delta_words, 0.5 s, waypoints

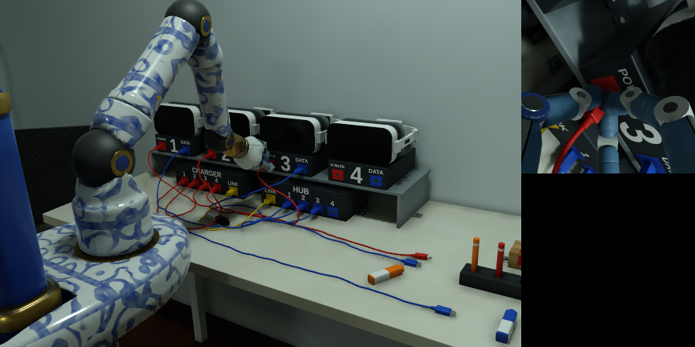R -14 479 1477, 44 52 73, 87 -43 -22, 3, tips 0 -13 145, 2 1 140, -12 6 145. Base. Camera 612, -2 33 94, 100 6 0

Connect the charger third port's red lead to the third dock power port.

R right 5 down 2 away 6 tipaway 0 close 3t499516491i490494492m518485487 B500500500
